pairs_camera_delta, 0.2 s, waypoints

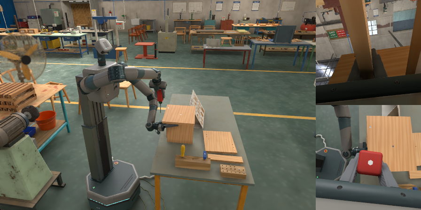R 25 -74 1772, 17 57 80, 95 13 -30, 42. L 174 174 1977, 96 -12 -24, 17 -43 89, 18. Base. Camera 1220, -1 -90 -44

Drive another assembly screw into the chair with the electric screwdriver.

R: position x=-22 y=+21 z=-60 rotation rx=-0.2 ry=-0.3 rz=+0.0 grip=-10 | L: position x=-1 y=-1 z=-1 rotation rx=-0.4 ry=-0.1 rz=+0.5 grip=-18 | base forward=+0 left=+0 turn_left=+0.0
